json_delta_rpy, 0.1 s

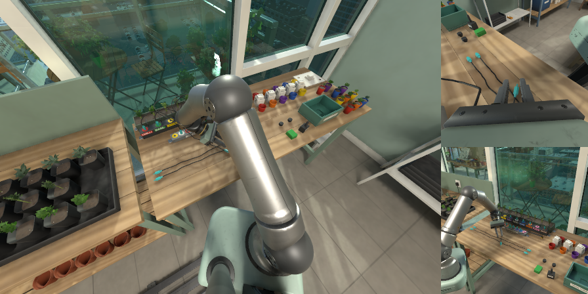R 420 226 80, 2 -80 -61, -100 -2 0, 23. Base. Head 11 56. Camera 2 164 665, 55 11 -83, 20 -98 0

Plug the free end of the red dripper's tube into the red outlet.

{"arm": {"position": {"x": -0.1, "y": 0.2, "z": -6.7}, "rotation": {"roll": -0.6, "pitch": -0.1, "yaw": 0.4}}}
